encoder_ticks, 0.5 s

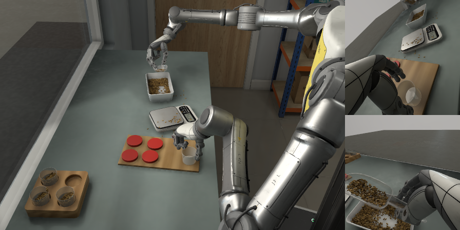R joints 58 46 -45 50 112 -64 -16, 766 -298 107, -28 51 -81, 89 46 -2, 15, tips 16 35 134, 26 66 135, 7 66 134, -11 47 60. L joints 18 46 -53 139 14 -81 51, 461 145 59, 0 0 -100, -92 39 0, 66, tips 12 -10 134, 25 -91 136, 7 -92 136, -11 -43 71. Torso joints 727. Base. Camera 210 951 863, 29 -74 -61, -93 -36 0
2704,2570,1542,2620,3320,1318,1861,15,16,35,134,26,66,135,7,66,134,-11,47,60,2257,2569,1451,3626,2208,1131,2624,66,12,-10,134,25,-91,136,7,-92,136,-11,-43,71,727,0,0,2048

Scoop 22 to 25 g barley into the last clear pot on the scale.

2704,2570,1542,2619,3320,1317,1860,0,13,59,125,24,54,131,6,56,130,-11,46,61,2245,2566,1445,3611,2193,1151,2620,65,12,-11,134,25,-90,136,7,-91,136,-11,-43,70,727,0,0,2048
